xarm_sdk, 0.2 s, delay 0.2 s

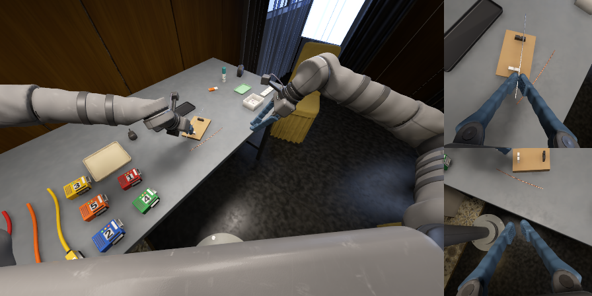R 501 -172 1007, 13 48 -87, 97 -26 0, 12. L 568 99 937, 52 -20 -83, -36 -93 0, 0. Camera 94 -6 1418, 60 -5 -80, -9 -100 0
right.set_servo_cartesian([500.6, -171.9, 1007.3, 179.9, -29.9, 75.0])
right.set_gripper_position(81)
left.set_servo_cartesian([567.7, 99.2, 937.3, 179.8, -33.9, -21.1])
left.set_gripper_position(0)

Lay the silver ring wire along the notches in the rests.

right.set_servo_cartesian([500.8, -172.0, 1007.1, 179.9, -29.8, 75.0])
left.set_servo_cartesian([578.8, 112.5, 912.1, 180.2, -35.0, -23.8])
